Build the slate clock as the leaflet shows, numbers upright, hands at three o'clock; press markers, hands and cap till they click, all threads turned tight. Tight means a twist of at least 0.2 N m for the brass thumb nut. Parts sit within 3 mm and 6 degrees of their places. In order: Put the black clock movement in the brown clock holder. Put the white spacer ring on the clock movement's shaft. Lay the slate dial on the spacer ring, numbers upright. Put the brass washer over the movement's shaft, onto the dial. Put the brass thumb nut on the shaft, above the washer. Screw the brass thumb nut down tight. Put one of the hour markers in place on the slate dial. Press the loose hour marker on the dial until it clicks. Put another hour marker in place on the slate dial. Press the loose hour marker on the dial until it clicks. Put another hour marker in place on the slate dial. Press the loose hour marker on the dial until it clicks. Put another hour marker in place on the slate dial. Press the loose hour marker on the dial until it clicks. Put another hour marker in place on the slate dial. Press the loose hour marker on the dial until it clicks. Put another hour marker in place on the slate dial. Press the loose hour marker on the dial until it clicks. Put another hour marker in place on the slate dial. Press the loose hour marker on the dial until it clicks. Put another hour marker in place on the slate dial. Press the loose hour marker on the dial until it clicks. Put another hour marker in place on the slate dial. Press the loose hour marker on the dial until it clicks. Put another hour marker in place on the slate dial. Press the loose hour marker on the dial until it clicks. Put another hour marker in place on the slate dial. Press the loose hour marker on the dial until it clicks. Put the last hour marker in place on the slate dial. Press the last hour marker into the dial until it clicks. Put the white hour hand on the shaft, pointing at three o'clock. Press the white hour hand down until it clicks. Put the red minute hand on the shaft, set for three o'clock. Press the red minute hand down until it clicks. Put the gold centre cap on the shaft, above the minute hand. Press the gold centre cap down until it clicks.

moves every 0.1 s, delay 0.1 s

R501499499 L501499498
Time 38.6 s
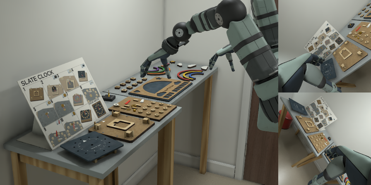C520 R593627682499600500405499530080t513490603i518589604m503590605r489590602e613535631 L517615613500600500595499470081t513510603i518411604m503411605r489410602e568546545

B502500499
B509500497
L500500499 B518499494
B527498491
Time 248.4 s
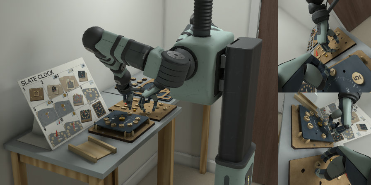C520 R510678681500600500401500489031t513518604i520561605m505561605r491533555e572581723 L489670663500600500485500401000t518463567i515460605m505464562r492466555e462576590

R501506499 L501510499
R501504499 L500511497i499500500
R500502499 L500511496i499497501
L500510495499500500500
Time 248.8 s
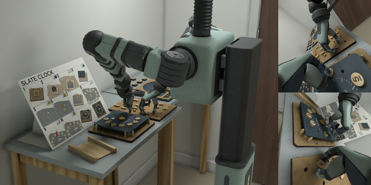C520 R511681681500600500401500489031t513518604i520561605m505561605r491533555e571584723 L490673664500600501485501401000t518463567i515463603m505464562r492466555e462579591

hold
Rt500501500i500498500m500499500 Li499494502
Rt500504500i500495500m500496500 Li499493502
hold
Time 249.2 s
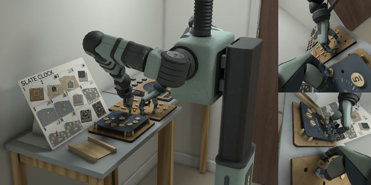C520 R510681681499600500401499489029t513518604i520560605m505560605r491533555e570584723 L490673664500600502486502401000t518463567i515464603m505464562r492466555e462579591

Rt500504500i500495500m500496500 Li498492503
Rt500504500i500495500m500496500 Li498491503
Rt500504500i500495500m500496500
Rt500504500m500496500
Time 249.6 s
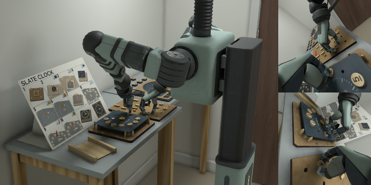C520 R510681681499600500401499489019t513523604i520555606m505555605r491533555e570584723 L490673664500600502486502401000t518463567i515464603m505464562r492466555e462579591

Rt499500500i500498499m500501500 Li498490503
Rt500504499i500497499m500499499r500500499
Rt500506498m500498499r500500498 Li498489503
Ri499496499 L500509495
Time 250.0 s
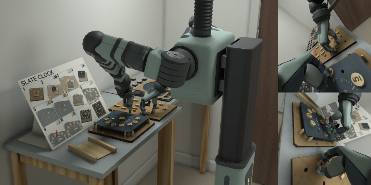C520 R510681681499600500401500489017t513524604i520553605m505554605r491533555e570584723 L490673664500600502486502401000t518463567i515463603m505464562r492466555e462579591

R500496499r500500498 L500503496
R500492499m500497499r500500498 L500495496
R500485499500499500500t501504499i500497499r500500498 L500485496i498489503
R500479498500497500500t501503500m500498500r500501498 L499477493i499495501e498486489
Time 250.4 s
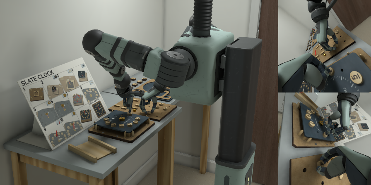C520 R510679681500600500401500489016t513525604i520553605m505554605r491534552e571583723 L489672663500600500485500401000t518463567i514457605m505464562r492466555e462578590

R497470493500495500500m500499500 L493478480i500502499
R492465486500492500500i500498500 L487483468i501506498
R483473474500490500500 L481490457i500502500
R476486464501490499500 L479497452i500501500
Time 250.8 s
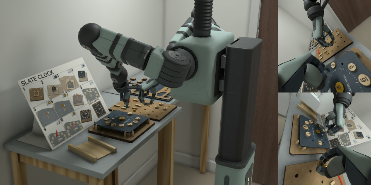C520 R508666677499600500402499479016t513524605i520553605m505554605r491534551e573573721 L485664653500600500485500401000t518463567i514458605m505464562r492466555e460571581

R474496459500491499500t501505498i499497499m500498499e443490484 L479500454i500502500
R475503460500491500500 L481500459
R483509471500490501500 L487500467
R491513482500490501500 L492500476e498503473
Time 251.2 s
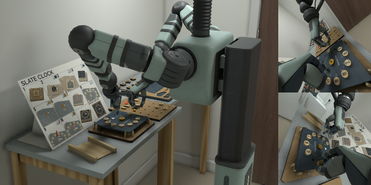C520 R497665660500600501406501465016t513524604i520552605m505553605r491534551e550568714 L476664634500600501486501401000t518463567i514460605m505464562r492466555e456568561

R496514492499492501500 L496499488
R499512498499495500500
R501507501500497500500 L501500500
hold
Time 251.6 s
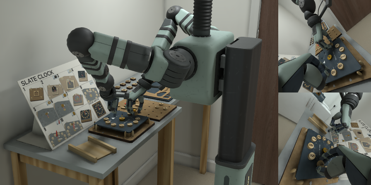C520 R495671657500600500411500455016t513524604i520552605m505553605r491534551e543573713 L475663630500600500485500401000t518463567i515461604m505464562r492466555e456569553

hold
hold
hold
hold
hold
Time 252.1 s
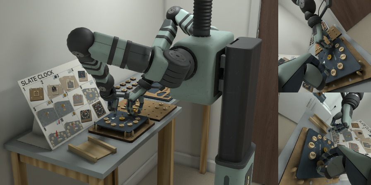C520 R495671657500600500411500455016t513524604i520552605m505553605r491534551e543573713 L475663630500600500485500401000t518463567i515461604m505464562r492466555e456569553

L501500500
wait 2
R502502499500501500500
R502504499500502500500
R502505499
R501505500
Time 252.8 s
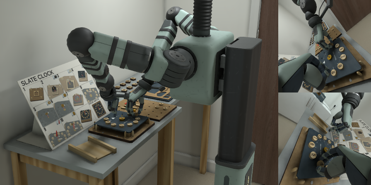C520 R495672657500600500410500456016t513524604i520552605m505553605r491534551e543574713 L475664630500600500485500401000t518463567i515461604m505464562r492466555e456569554

hold
hold
Rt500506499i500497499m500497499
Ri500496499
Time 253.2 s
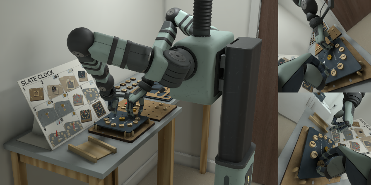C520 R495673657500600500410500456016t513524604i520552605m505554605r491534551e543575713 L475664630500600500485500401000t518463567i515461604m505464562r492466555e456569554

Rr500501499
R501499499
R501497499r500501499
Rt501507499
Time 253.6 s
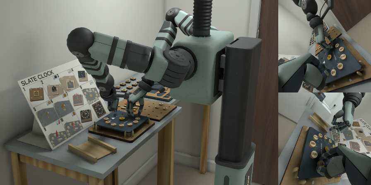C520 R495673657500600500410500456015t513524604i521552605m505553605r491535550e543575713 L475664630500600500485500401000t518463567i515461604m505464562r492466555e456569554

R500500500500500501500
R500502500
R501503500
R501502499
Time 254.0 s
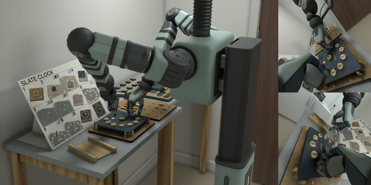C520 R495673657499600500410499456015t513525604i521552605m505553605r491536549e543575713 L475664630500600500485500401000t518463567i515461604m505464562r492466555e456569554

hold
R501500499
hold
hold
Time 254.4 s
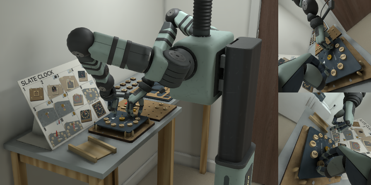C520 R495674657499600500410499456015t513525604i521552605m505553605r491536549e543576713 L475664630500600500485500401000t518463567i515461604m505464562r492466555e456569554

R501501499500501500500
R501502499500502500500t501505499i499497500
Rt500502500i500499500m500499500
Rt501500500i500501500m500501500
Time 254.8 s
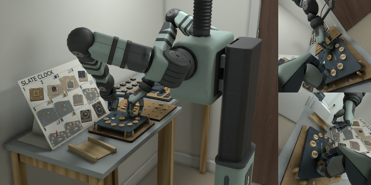C520 R495674657499600500409499458015t513524605i521552605m505553605r491536549e542576713 L475664630500600500485500401000t518463567i515461604m505464562r492466555e456569554

Rt500499500
Ri500502500m500501500
Rt500498500m500501500
Rt500496500i500504500m500504500
Rt501495500i500505500
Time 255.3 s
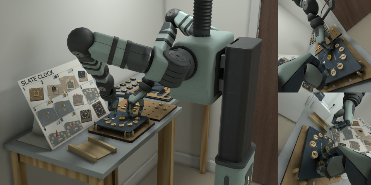C520 R495674657499600500409499458018t513523604i520553605m505555605r491536549e542576713 L475664630500600500485500401000t518463567i515461604m505464562r492466555e456569554

R501501500t501494500i500506500m500502500
hold
Rt501495500i501504500
R501497500
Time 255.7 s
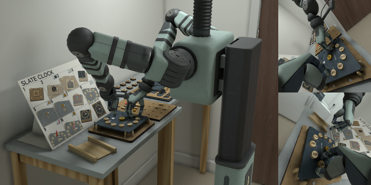C520 R495674657499600500409499458026t514519604i520558605m505558605r491536549e542576713 L475664630500600500485500401000t518463567i515461604m505464562r492466555e456569554

R501492500t500495500i501506500m500502500r500499502 L502499501
R501486500t499499500i499503500r500499504 L506499506
R504481502t499501500i499500500 L511499512
R512480511r500499504 L516500519
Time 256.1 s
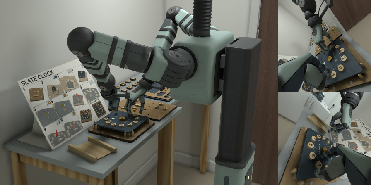C520 R495670657499600500409499458032t513516604i521562605m505560605r491535552e543573713 L476664632500600500485500401000t518463567i515461604m505464562r492466555e456569555

R521482521m500501500 L521499525
R530489531e557499518 L527499531
R535496536500501500500e568509518 L530500536
R535499535500507500500 L529500535
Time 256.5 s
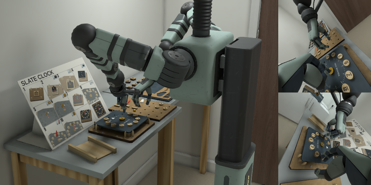C520 R505664668499600500409499458031t513517604i520561605m505561605r491534555e560569718 L486664644500600500485500401000t518463567i515461604m505464562r492466555e457569569

R532499531500514499500 L525500530
R526499525500515499500 L517503519
R520499520501513500500 L509505509
R518500517501512500500t500501500e553540492 L506506506
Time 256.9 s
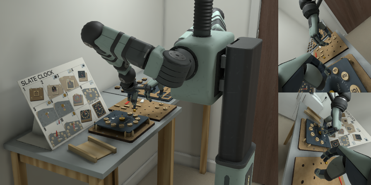C520 R518664682499600500403499475031t513517604i520561605m505561605r491534555e589576721 L495665655500600500485500401000t518463567i515461604m505464562r492466555e462570585

R513500512500509500500e550567488 L504504504
R512501510500507499500e538578481
R514501512500508499500e527557478
R513501512501508499500e518532482
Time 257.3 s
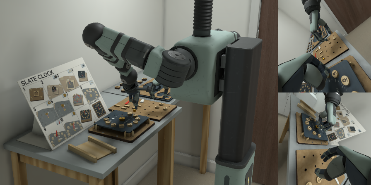C520 R524664688499600499401499489030t513518604i520561605m505561605r491534555e610603715 L496666657500600500485500401000t518463567i515461604m505464562r492466555e463571588

R512501511501507499500e514519485
R511505511501510500500
R513516513501514500500
R512523511500516500500
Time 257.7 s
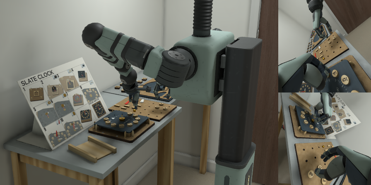C520 R529667694499600500400499503030t513518604i520561605m505561605r491534555e618615707 L496666657500600500485500401000t518463567i515461604m505464562r492466555e463571588

R508523506500516499500
R503517500501512499500
R500507499
hold
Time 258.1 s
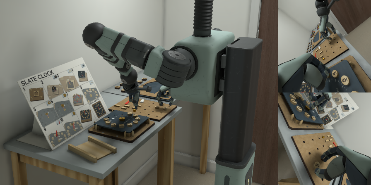C520 R532676696500600500403500523030t513518604i520561605m505561605r491534555e623622700 L496666657500600500485500401000t518463567i515461604m505464562r492466555e463571588

R500499499
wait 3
L500499498
hold
R500499499
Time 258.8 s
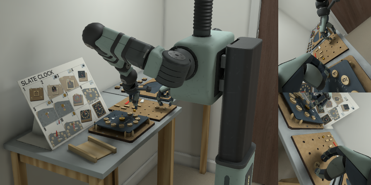C520 R531675696500600501403500523030t513518604i520561605m505561605r491534555e623623699 L496666657500600500485500401000t518463567i515461604m505464562r492466555e463571588

hold
hold
R500504499e501508495 L500509498
R500509499499500501500 L500518498
R500510499 L500517499
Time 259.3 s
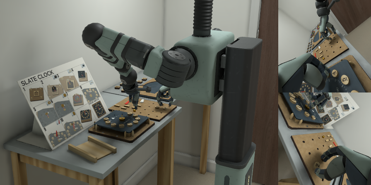C520 R531676696500600501403500523030t513518604i520561605m505561605r491534555e623624699 L496668657500600500485500401000t518463567i515461604m505464562r492466555e462572588

R501509499 L500512499e498513502
R501506499 L501511499e499512503
R501504499 L500510498e499510502
R500502499 L500510497499501501500i500498501e500508503
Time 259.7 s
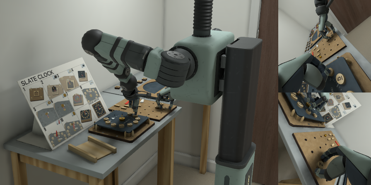C520 R531680696499600500403500523030t513518604i520561605m505561605r491534555e624628695 L496673657500600501486501401000t518463567i515463604m505464562r492466555e462578589

Li500498501
hold
Ri500499500m500499500 L500509495498500500500i499496502
Rt499504500i500496500m500496500 Li499495502
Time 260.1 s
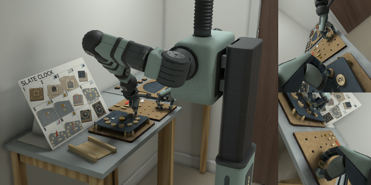C520 R531681697499600500403499523030t513518604i520561605m505561605r491534555e624628695 L496673658500600501485501401000t518463567i515465603m505464562r492466555e462578589

Rt499508500i500492500 Li499494502
Rt500504500i500496500m500496500
Rt500503500i500496500m500496500 Li499493502
Rt500503500i500497500m500496500
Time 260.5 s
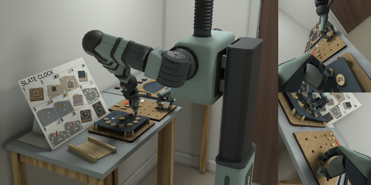C520 R531681696499600500403499523019t512523604i520555605m505557605r491534555e624628695 L496673658500600501485501401000t518463568i515464603m505464562r492466555e462578589

Rm500496500 Li498492503
Rt501500500i499500500m499500500 Li498491503
Rt500504498i499499499m500499499r500500499
Rt500505498m500498499r500500497 Li498490503
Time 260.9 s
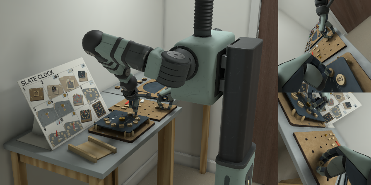C520 R531681696499600500403499523017t513524605i520553605m505554605r491534555e624628695 L496673658500600501485501401000t518463568i515464603m505464562r492466555e462578589

Rt500506499i500497500m500497499 L500508495i498488503
R500496499 L500502495
R500491499r500500498 L500495495
R500486500500499500500m500496499r500500498 L499485497i498489503
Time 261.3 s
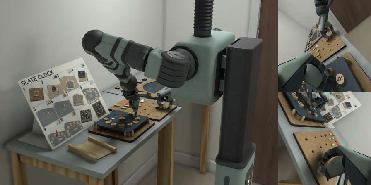C520 R531680696499600500403499523016t513525604i520553605m505554605r491534552e624628695 L496673657500600500485500401000t518463567i515461604m505464562r492466555e462577589

R500481499500497500500i499497499r500500498 L495477496i499497501
R497471496500492500500e490478522 L484478487i500503499
R492466493500488500500t500506499r500501499 L474484479i501506498
R488476491500489500500 L475492480
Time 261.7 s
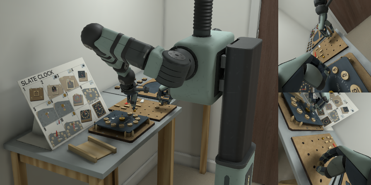C520 R531672696499600499401499517015t513525604i520552605m505554605r491534550e622621702 L493666655499600499485499401000t518463567i514455606m505464562r492466555e461571584

R486489490500492499500 L480497485
R486495491500494500500 L484499488i500501500
R487496492500495500500 L485500488
R489496494501496500500e474444522 L485500488e495504483
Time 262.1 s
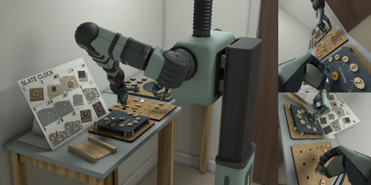C520 R524665692500600500400500504015t512525605i519552605m505554605r491535550e614609712 L483664648500600499485499401000t518463567i514459605m505464562r492466555e458569574

R485496491501495500500e459428522 L482500486
R476498484500492500500e442439517 L477499483
R469499479499489500500 L474499481
R464499478499488501500 L475500481
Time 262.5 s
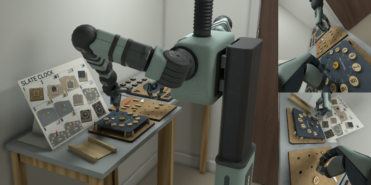C520 R517664688501600500400501495015t512525605i519552605m505554605r491535550e595582721 L475664642500600500485500401000t518463567i514460605m505464562r492466555e457569565

R461499475500486501500 L479500483
R459499474500485501500 L486499489
R458499473500485501500 L494499495
R459501474500485501500
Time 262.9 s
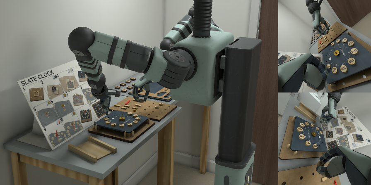C520 R500664678500600500403500474015t512525605i519552605m505554605r491535550e567572720 L466664635500600500485500401000t518463567i514460605m505464562r492466555e456569558

R461503476499485500500
R469506481499485500500e464508488
R480511487500485501500
R490514493500487501500
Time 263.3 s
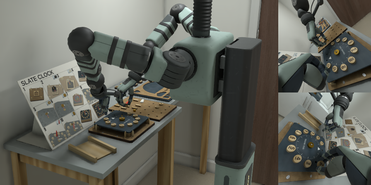C520 R483665667501600499412500453015t512525605i519552605m505554605r491535550e546571714 L465664635500600500485500401000t518463567i514460605m505464562r492466555e456569557

R497513498500490501500
R501508500500494500500
hold
hold
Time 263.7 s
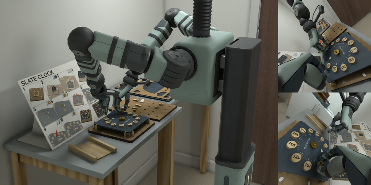C520 R480671665500600499420500439015t512525605i519552605m505554605r491535550e541575712 L465664635500600500485500401000t518463567i514460605m505464562r492466555e456569557

hold
R501500500
hold
L501500500
hold
L501499500
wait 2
R501502499501498501500
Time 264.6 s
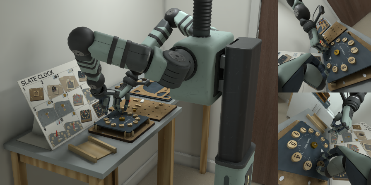C520 R480671665500600499420500439015t512525605i519552605m505554605r491535550e541575712 L465664635500600500485500401000t518463567i514460605m505464562r492466555e456569558

R501505498501497501500
R501506498t499507498i500498499r500501499
R500504499
R500502500
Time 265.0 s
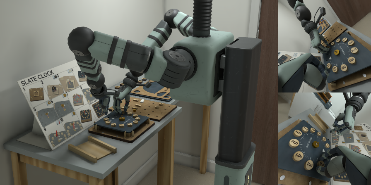C520 R480673665500600500422500437015t512525605i519552605m505554605r491535549e540577712 L465664635500600500485500401000t518463567i514460605m505464562r492466555e456569558

hold
hold
hold
R500499500
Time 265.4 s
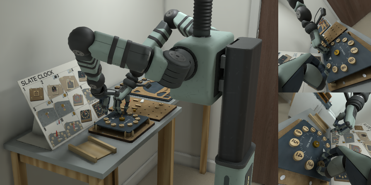C520 R480673665499600500422500437015t512524604i520552605m505553605r491536549e540577712 L465664635500600500485500401000t518463567i514460605m505464562r492466555e456569558

R500497500
R500498499500501501500
R500499499500502501500
R500502499
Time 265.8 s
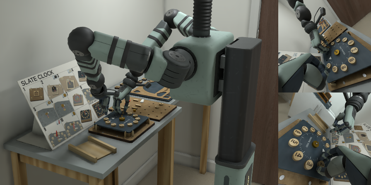C520 R480673665499600500422499438015t511525604i520552605m505554605r491536549e541577712 L465664635500600500485500401000t518463567i514460605m505464562r492466555e456569558

R500503499
R500503500
Rt501507498
hold
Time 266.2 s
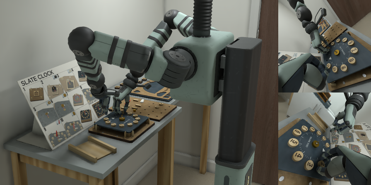C520 R480673665499600500421499439015t511524604i520552605m505554605r491536549e540577712 L465664635500600500485500401000t518463567i514460605m505464562r492466555e456569558

hold
R501499499
R501498499
R501498499500498500500
